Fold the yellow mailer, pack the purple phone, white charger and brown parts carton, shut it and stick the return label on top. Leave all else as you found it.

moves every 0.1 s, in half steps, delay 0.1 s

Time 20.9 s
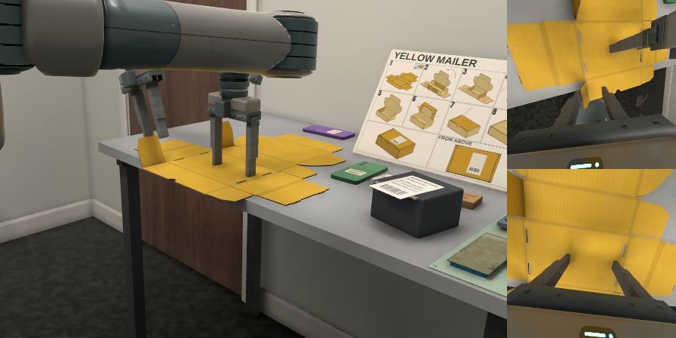C518 R491600553500600500571500430103e513520472 L447584562526593474566463434050e351505605

L555518445501500503500
L553532447505500504500
L544546454
L534554463
L523550476
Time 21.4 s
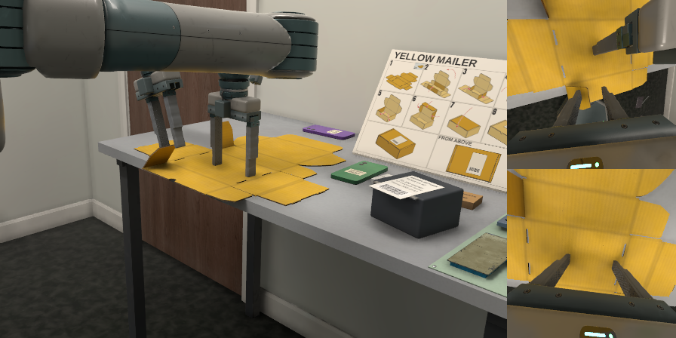C518 R491600553500600500571500430103e513520472 L457590552524594476567466433050e367508602

L513540488
L504524495
L500506500
L490484509e488488504
L480460521e469472508
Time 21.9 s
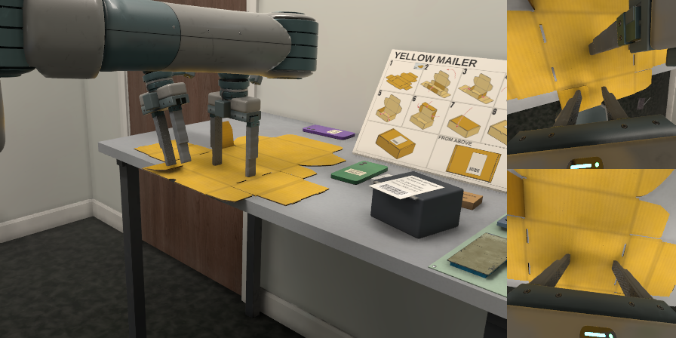C518 R491600553500600500571500430103e513520472 L459595550524594476566466433050e369510602

L463442538
L450438552
L442452569503500503500
L443464584506500506500
L447480602509500512500
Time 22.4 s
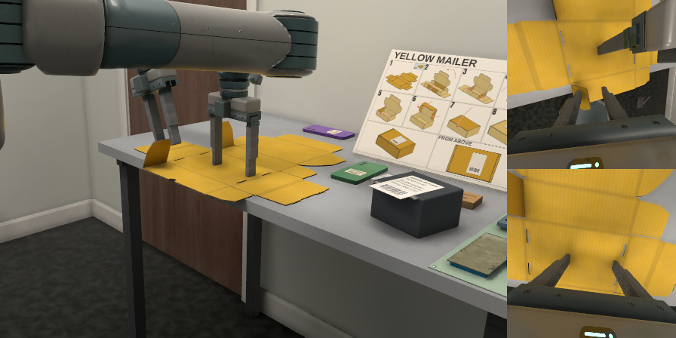C518 R491600553500600500571500430103e513519472 L450585560524594477567467433050e355504605

L454488617512500515500e463480504
L463500629516500516500e483480500
L469508631519500519500
L473522630519500519500
L477532625519500519500
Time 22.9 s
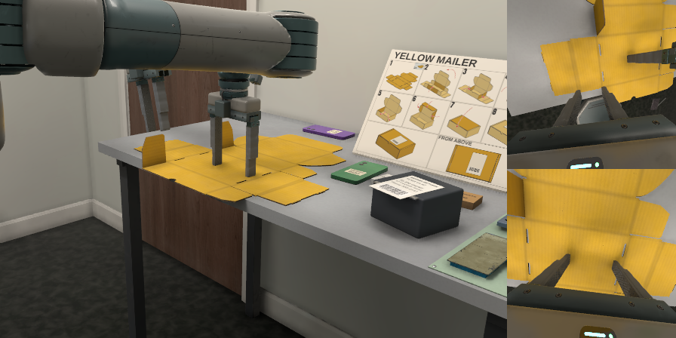C518 R491600553500600500571500430103e513519472 L442584582515598485569479431050e350501605

L480540612517500517500
L484540592514500514500
L489528560
L496516530507500505500
hold
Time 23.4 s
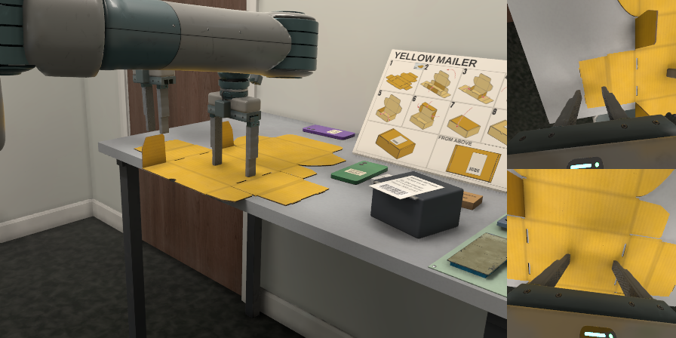C518 R491600553500600500571500430103e513519472 L438591605504600495571494429050e353503605

hold
hold
L504524495
L507546492
L510554491
